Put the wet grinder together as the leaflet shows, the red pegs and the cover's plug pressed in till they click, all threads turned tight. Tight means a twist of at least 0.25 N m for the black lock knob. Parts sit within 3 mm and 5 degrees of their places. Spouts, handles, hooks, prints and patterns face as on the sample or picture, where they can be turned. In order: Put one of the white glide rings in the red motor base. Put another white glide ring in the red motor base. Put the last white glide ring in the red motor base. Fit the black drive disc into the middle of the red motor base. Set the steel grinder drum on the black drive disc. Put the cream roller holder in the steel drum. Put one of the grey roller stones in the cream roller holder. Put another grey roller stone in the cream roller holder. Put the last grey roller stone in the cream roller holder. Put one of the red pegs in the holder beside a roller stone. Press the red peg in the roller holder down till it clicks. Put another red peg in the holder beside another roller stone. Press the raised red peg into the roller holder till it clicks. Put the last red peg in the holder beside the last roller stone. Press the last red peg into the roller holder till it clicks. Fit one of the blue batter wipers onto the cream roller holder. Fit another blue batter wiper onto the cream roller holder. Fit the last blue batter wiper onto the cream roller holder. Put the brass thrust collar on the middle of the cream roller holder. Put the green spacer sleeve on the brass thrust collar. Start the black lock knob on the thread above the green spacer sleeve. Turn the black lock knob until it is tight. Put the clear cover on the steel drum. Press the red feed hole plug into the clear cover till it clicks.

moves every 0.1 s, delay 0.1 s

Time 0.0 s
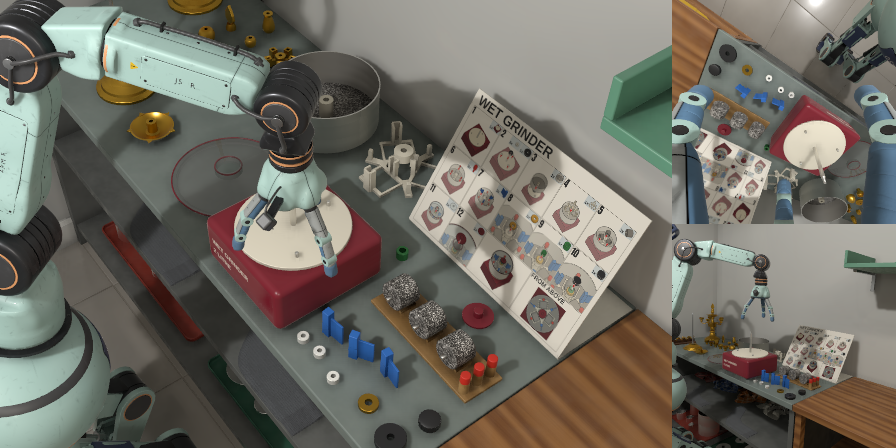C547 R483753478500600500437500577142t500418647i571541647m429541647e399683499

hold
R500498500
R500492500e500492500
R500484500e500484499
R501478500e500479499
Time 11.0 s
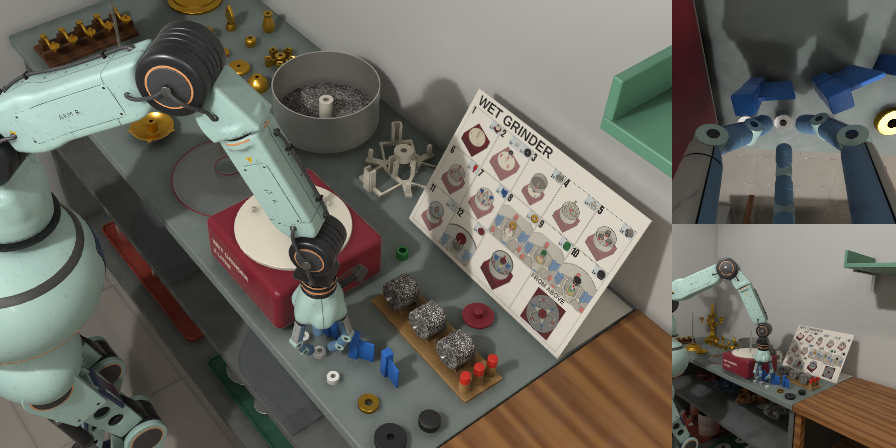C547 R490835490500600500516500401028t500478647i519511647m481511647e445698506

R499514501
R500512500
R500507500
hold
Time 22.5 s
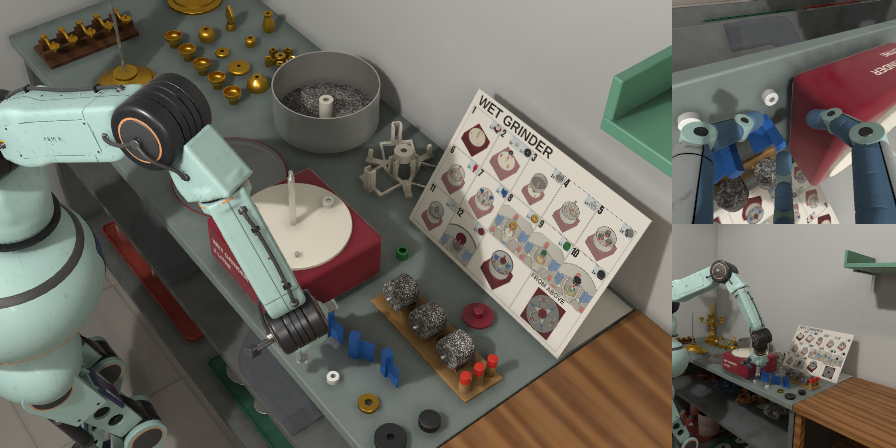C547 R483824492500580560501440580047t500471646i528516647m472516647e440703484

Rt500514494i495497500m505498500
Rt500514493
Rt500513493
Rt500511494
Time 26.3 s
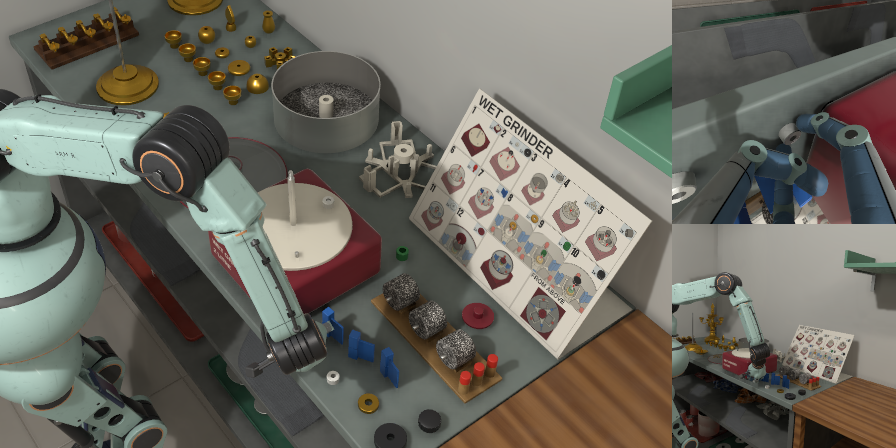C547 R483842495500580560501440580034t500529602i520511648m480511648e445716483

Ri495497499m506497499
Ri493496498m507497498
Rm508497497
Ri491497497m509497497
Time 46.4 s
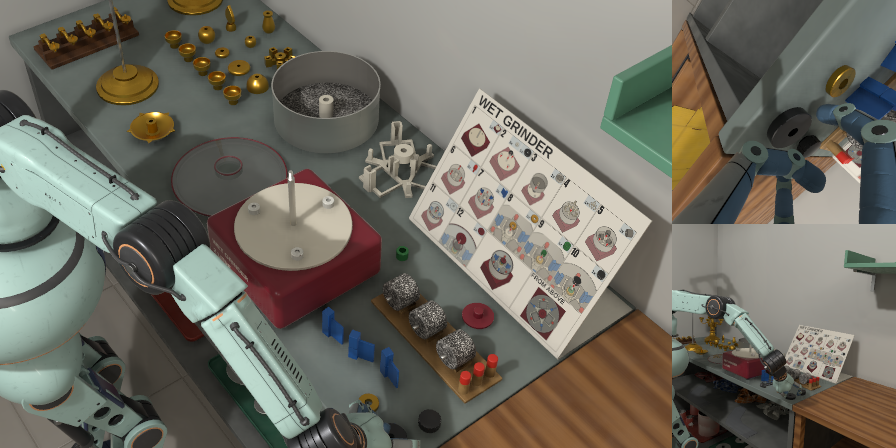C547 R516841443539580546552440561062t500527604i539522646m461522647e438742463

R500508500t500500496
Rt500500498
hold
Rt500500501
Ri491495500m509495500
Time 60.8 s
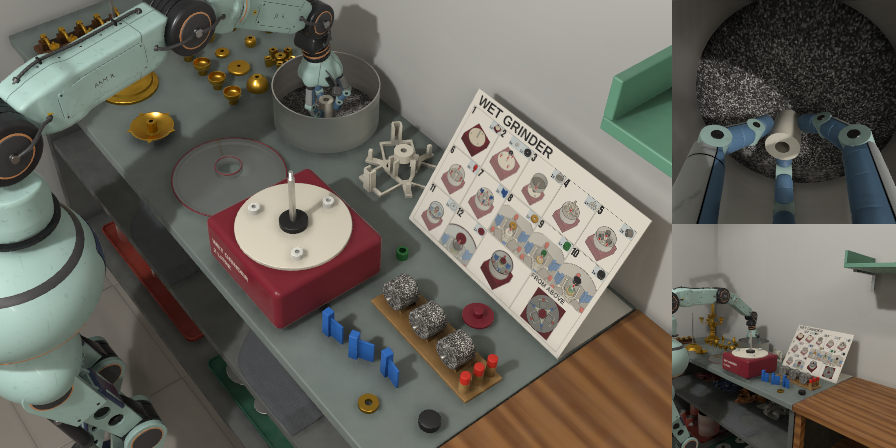C547 R493834651512599510401511510028t500480648i521512647m481511648e430734588

Rt500531479i464479471m536479469
Rt500527483i468482477m532482475
Rt500528482i466482474m534481472
Rt500531479i462480470m538479467
Rt500534476i459478465m541477462
Rt500535475i458477463m542477460
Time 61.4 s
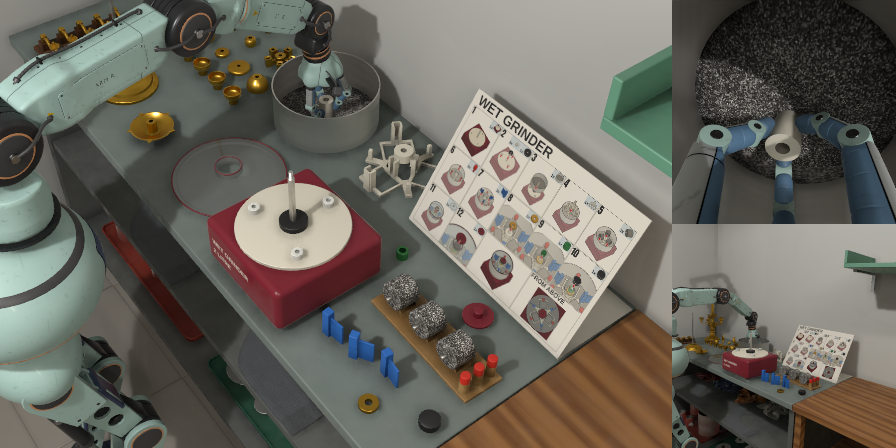C547 R493835651512599510401511510023t500482646i519510645m483510646e430735588

hold
R499495500
R499490500
R500484500
R501478500
R501474500
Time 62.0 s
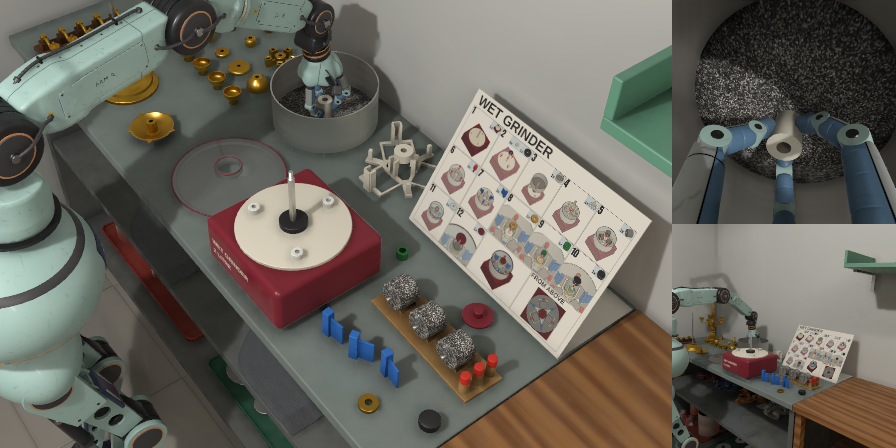C547 R493833651511599510401511510023t500483646i519509645m483510646e430733588

R499469499500501500500
R498465493500502501500
R497464481500503501500
R496464469499503501500
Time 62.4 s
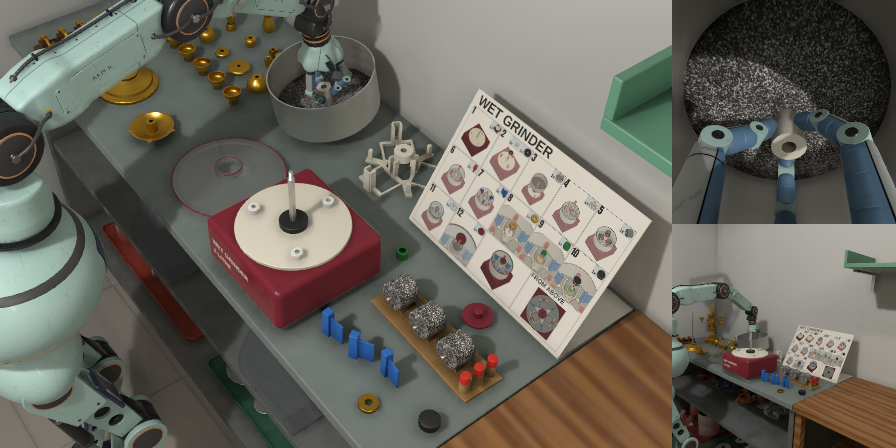C547 R493823650512599510401510512023t500484645i521507646m485513646e429724587

R495462463499504501500
R494461460499504502500
R494462459499504502500
R494462458499504502500
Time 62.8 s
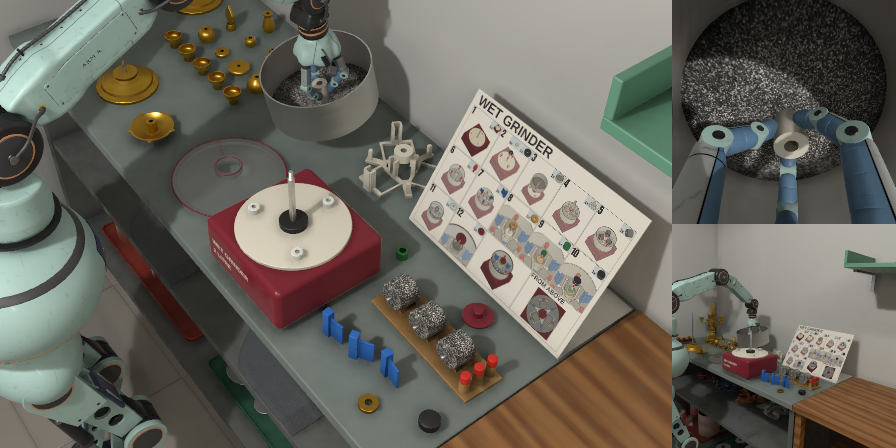C547 R491809635510599508402509517023t500486644i523505646m486514646e428704578

R494462458499504502500
R495462459499504502500
R495462460499504502500
R495461459498505502500
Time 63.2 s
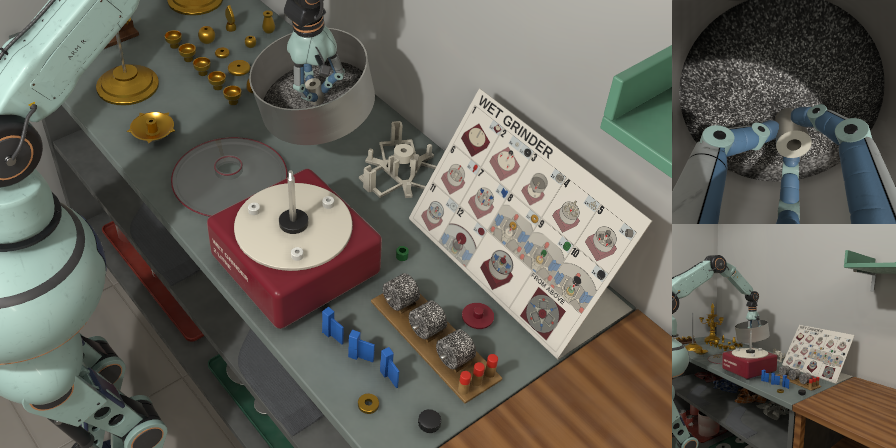C547 R489795617509599507403507523022t500488643i524502645m488517646e424687567

R495461459498505502500t500528479i452487462
R494462459499504502500
R494462459499504502500
R495462458498504502500t500525481i451494465m525463465
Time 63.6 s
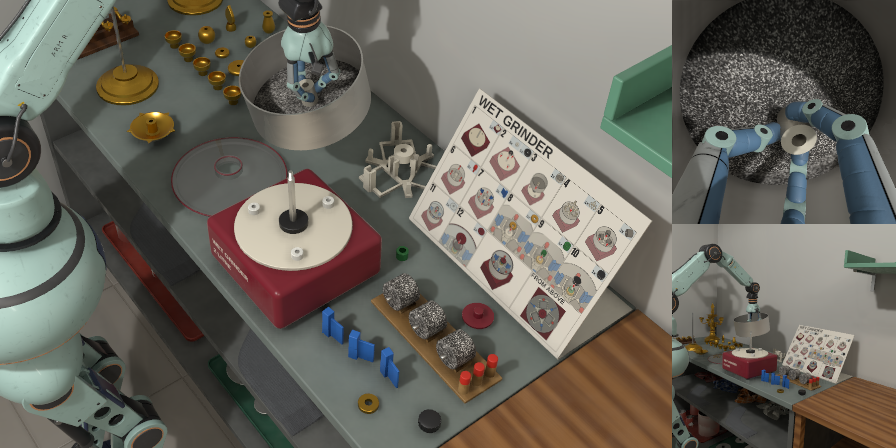C547 R487781600507600506405505530023t500491642i526493643m498523643e418674556

R494474457498504503500t500509496i474500484m518474477
R495480457498504503500t500508499i476500485m514474482
R495480456498505502500t500482516i506517513m481493513
R494483453498505502500t500489514i502514509m482492512
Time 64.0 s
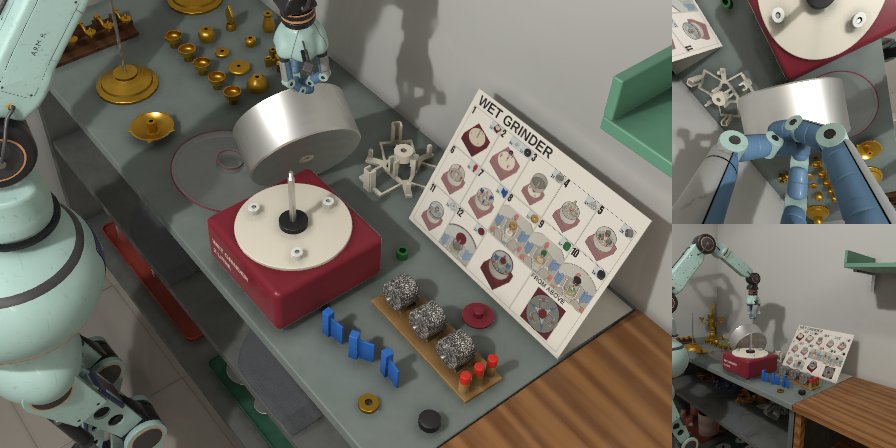C547 R484767581505600504407503536007t500507632i505490638m511513635e410665545

R496491467i498513506m485490509
R499498487i492507501m494491503
Rt500500501i492503498m499493499
Rt500500501i494502498m500495499
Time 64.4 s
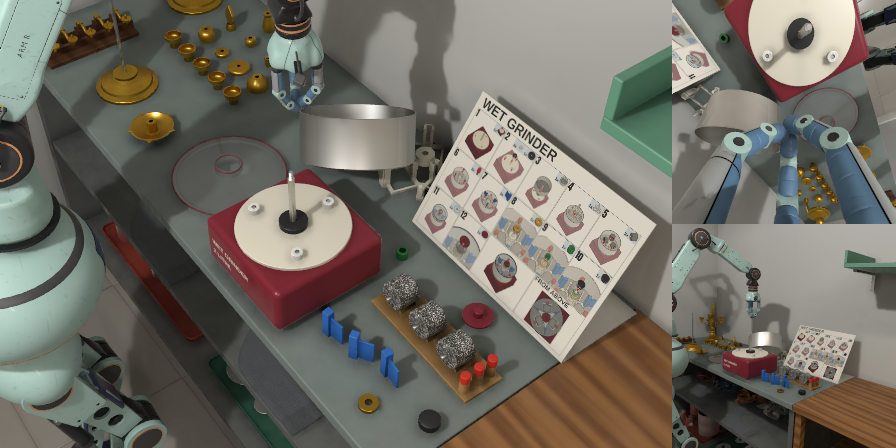C547 R482763567503600503408502540000t500497646i511501648m495508647e406661539

Rt500501500i493500497m501494498
Rt500502499i491499496m503493497
R500500500
hold
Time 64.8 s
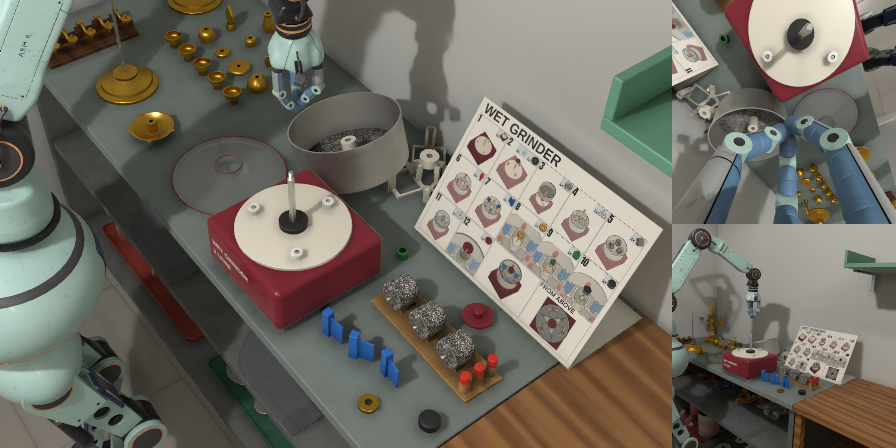C547 R483763567503600502408502540000t500497646i511502648m495508647e406661539

Rm503494497
Ri492500496
Rt500501499
Rm502494497
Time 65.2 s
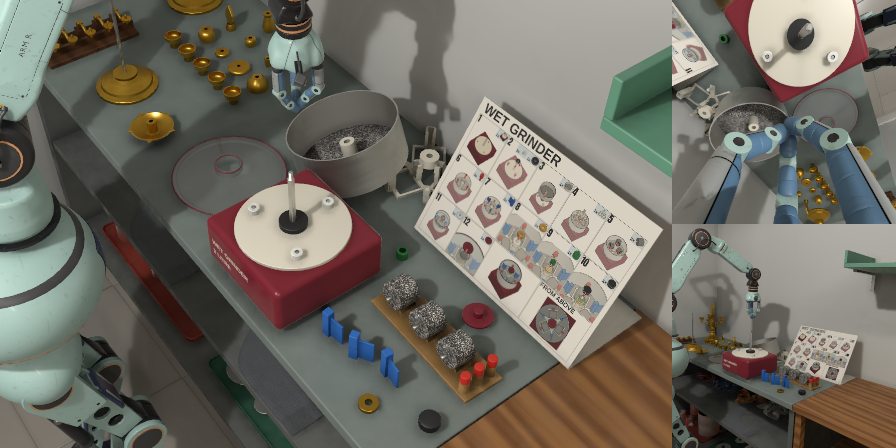C547 R483763567503600502408502540000t500497646i511502648m495508647e406661539

hold
hold
Ri493500497m502495498
hold
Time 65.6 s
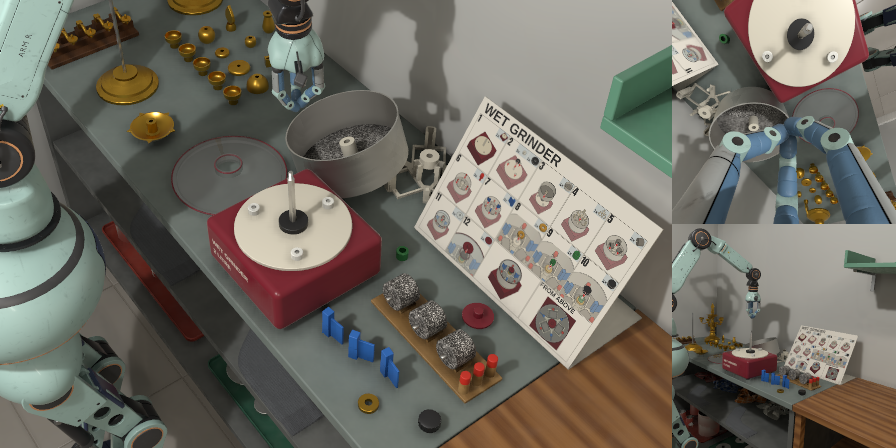C547 R483763567503600502408502540000t500497645i511502648m495508647e406661539

Rt500500499
hold
hold
R503506506500499499500i494501497m502497498
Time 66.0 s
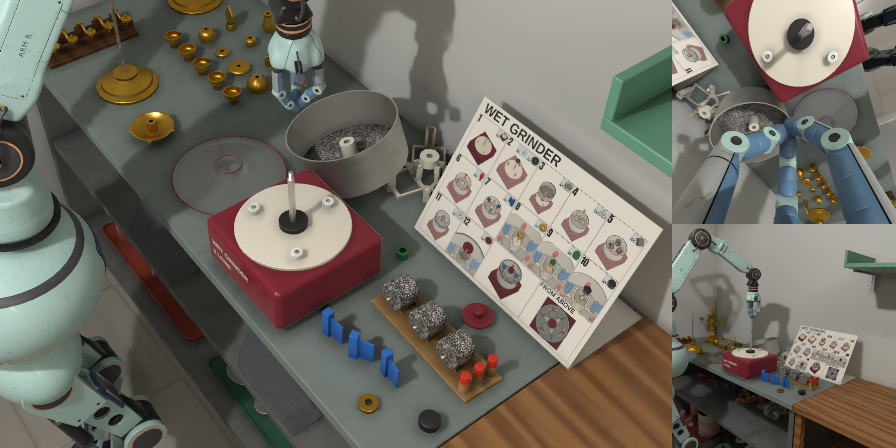C547 R483763567503600502408502540000t500497645i511502647m495508647e406661539

R506515514499497498500t500494501i499504498m496500499
R510524524497495496500t500481502i509510500m486506501
R513530531497494495500t500474502i516513501m480509501
R513534534497493494500i515510501m483507501
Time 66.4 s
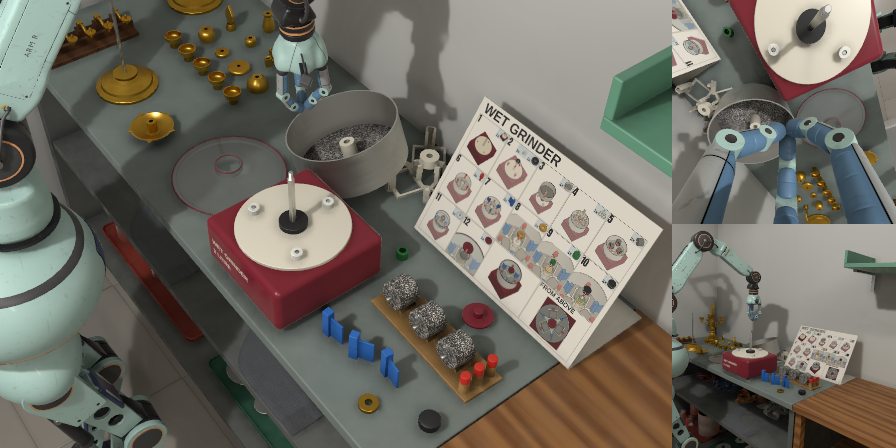C547 R485769573506600500407506536009t500489646i511506646m491509646e410664543

R514536536497493494500i509505500
R515536536497493494500
R515536536496493494500m499500500
R515536537496493494500
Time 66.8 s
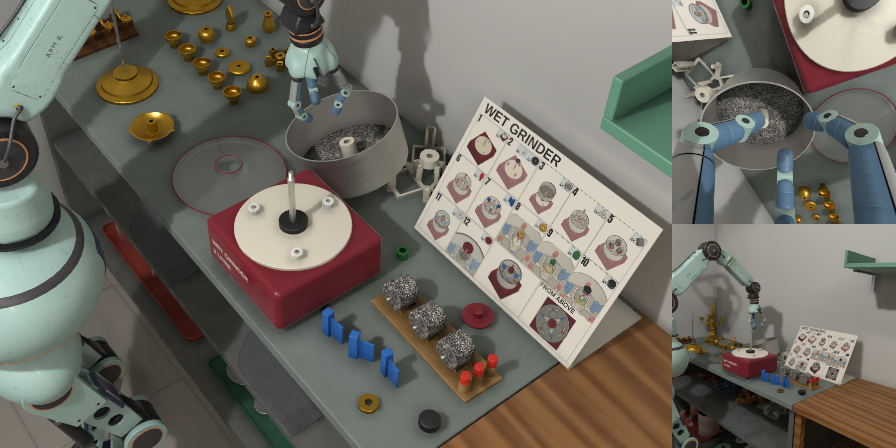C547 R492784588514599496404515525044t500470647i526516647m475516647e419674554

R515536536496493494500t500501500i500499500
R514534533497493494500i499499500m501499500
R512531530497494494500
R508524520498496496500
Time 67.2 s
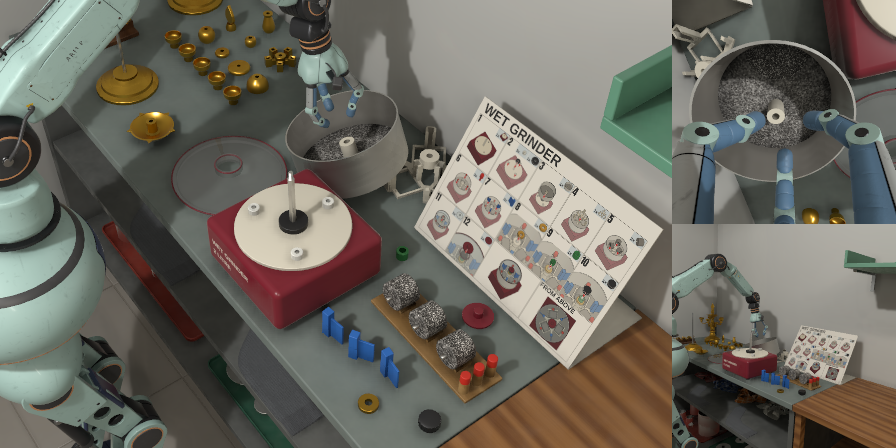C547 R498800603522597491404523514044t500470647i526515647m475516647e426689567

R504518509499498498500
R501509503
R500503501
R500500500
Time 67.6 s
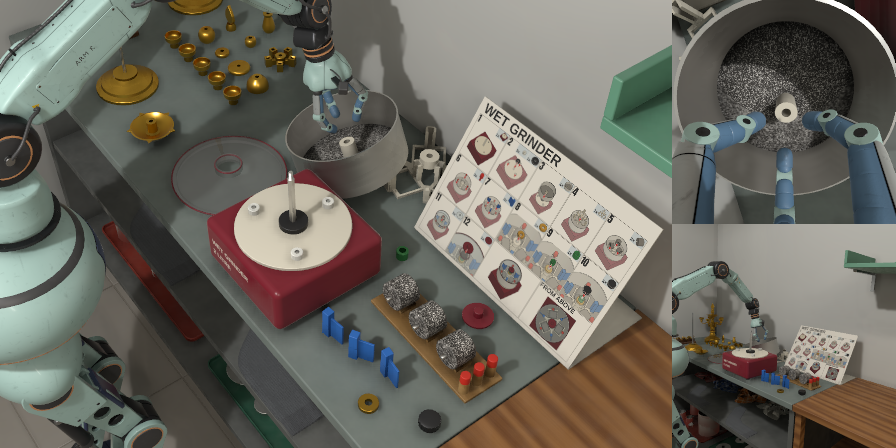C547 R501808609526596490404527510042t500471647i525515647m475515647e428696572

hold
R501501499
R502509499
R503519499
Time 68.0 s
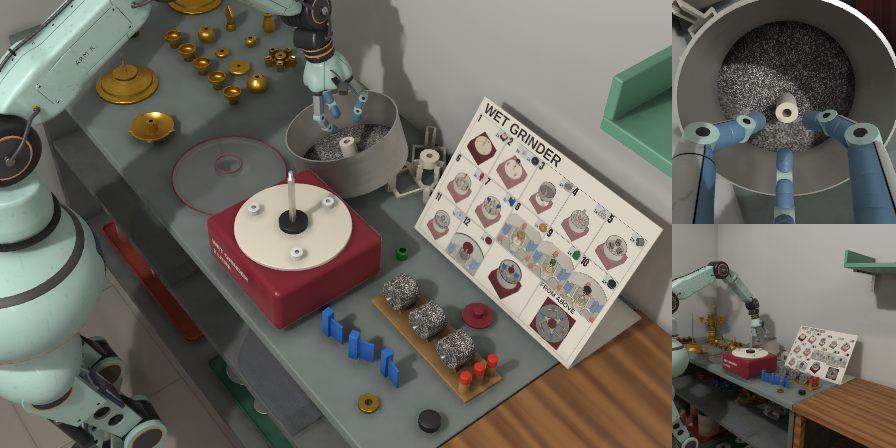C547 R501809609526596490404527510042t500471647i525515647m475515647e428696572

R504525498501500500500
R505525498
R505523498
R505520498
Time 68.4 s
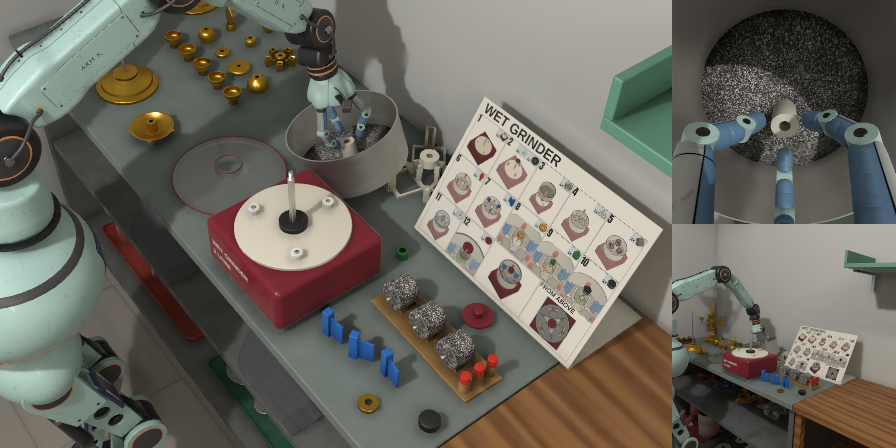C547 R503819608526596491404527510042t500471647i525515647m475515647e432703573

R505517498
R505514498
R503509499
hold
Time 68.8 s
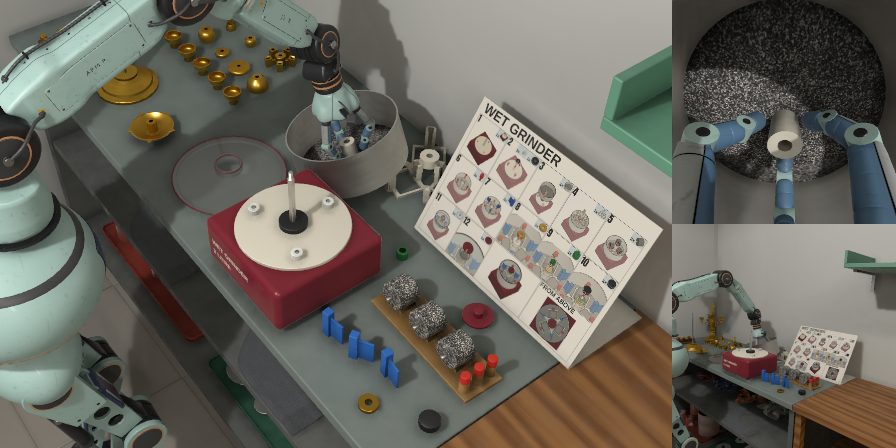C547 R505827607526596491404527510042t500471646i525515647m475515647e434709574

hold
hold
Rt500505500i495497500m505496500
hold
Rt500505500i495497499m505497499
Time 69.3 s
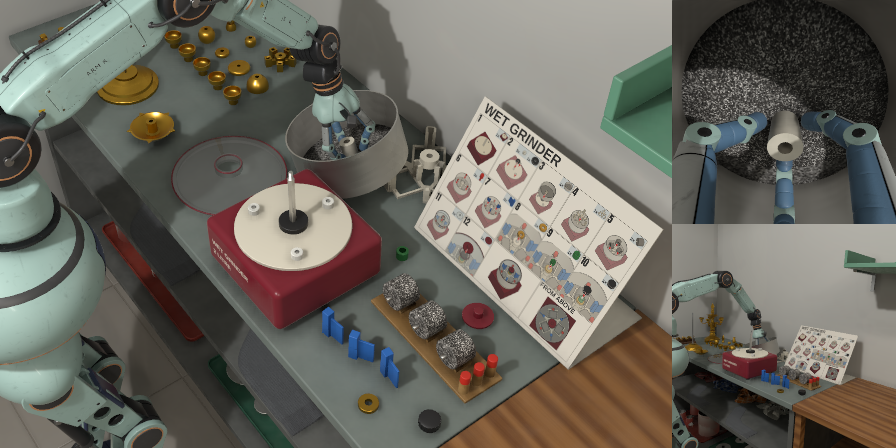C547 R505827607526596491404527510037t500473647i523513647m477513647e435709574

Rt500505500i495497499m505497499
Rt500505500i495497500m505497500
Rt500505500i500499500m501500500
Rt500501500i498499499m502499499
Rt500516492i478488487m522487487
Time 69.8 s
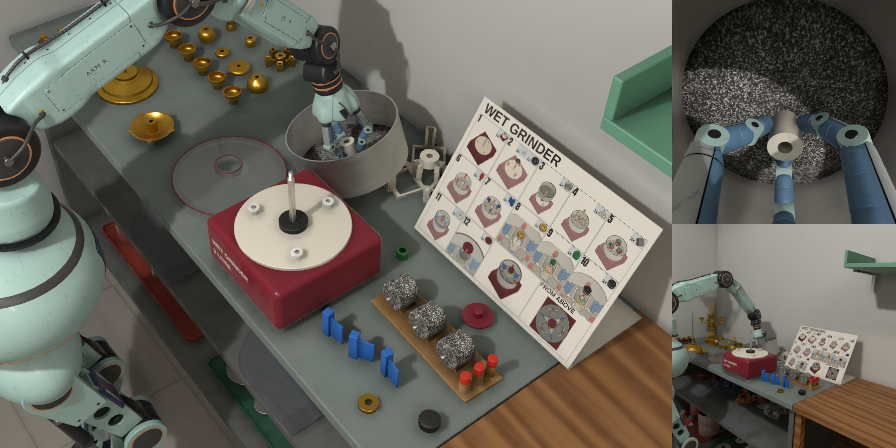C547 R505827607526596491404527510028t500479647i520511647m480511647e435709574

Rt500530481i462478470m538478469
Rt500539471i455474454m546474453
Rt500537472
Ri456475455m545476454
hold
Rt500536473
hold
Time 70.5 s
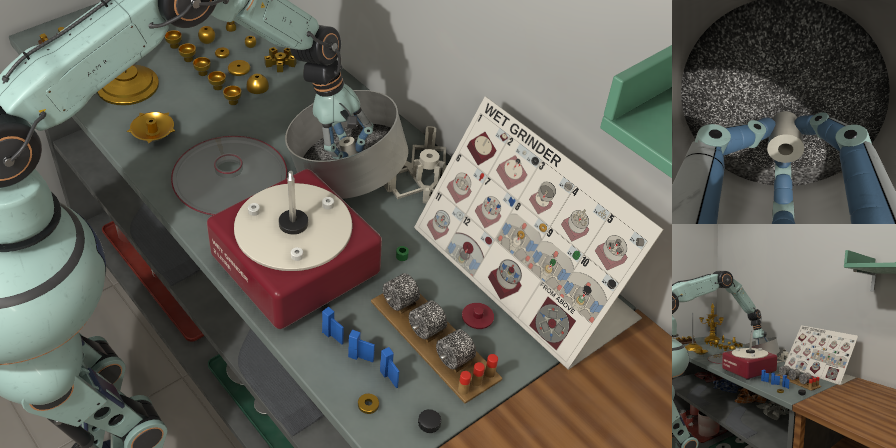C547 R505827607526596491404527510023t500482645i518510646m482509646e435709574

R499498500
R499494501500500502500
R500490503501500504500
R501485503502500505500
R501481503503500505500
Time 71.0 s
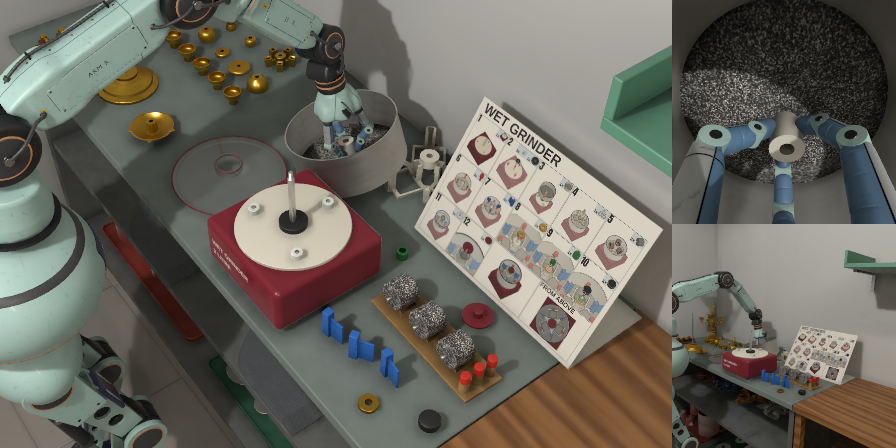C547 R505826608522597492403523510023t500483645i518511646m482509646e435710573

R500480503503500506500
R499475504502500506500
R500476503502500506500
R500479503502500506500
